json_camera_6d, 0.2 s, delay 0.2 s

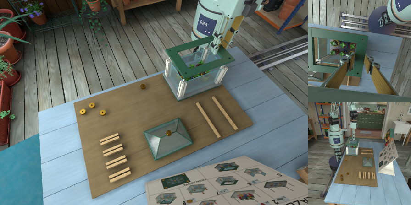R 290 -247 694, 1 50 86, 92 -35 19, 38. Base. Camera 680, -1 -50 -86
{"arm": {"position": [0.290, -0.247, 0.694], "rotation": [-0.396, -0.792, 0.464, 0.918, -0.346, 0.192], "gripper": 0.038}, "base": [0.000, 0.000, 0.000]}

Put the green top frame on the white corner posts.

{"arm": {"position": [0.290, -0.244, 0.699], "rotation": [-0.395, -0.791, 0.467, 0.919, -0.343, 0.197], "gripper": 0.029}, "base": [0.000, 0.000, 0.000]}
